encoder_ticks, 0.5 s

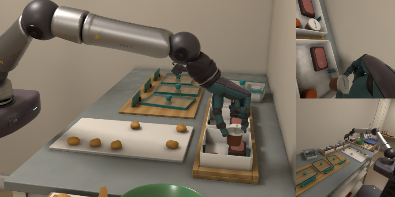R joints 28 60 40 48 -22 40 -49, 803 -114 963, 21 -26 -94, 80 59 1, 23, tips 15 20 124, 15 72 125, 7 44 65, -10 41 58, -22 40 53. Torso joints 631. Base. Camera 800 -1045 1322, -21 93 -30, 97 22 0
2367,2734,2502,2592,1799,2503,1493,23,15,20,124,15,72,125,7,44,65,-10,41,58,-22,40,53,631,0,0,2048

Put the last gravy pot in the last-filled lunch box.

2375,2790,2526,2567,1806,2483,1427,8,16,27,123,16,65,124,7,45,65,-11,42,58,-21,40,53,631,0,0,2048
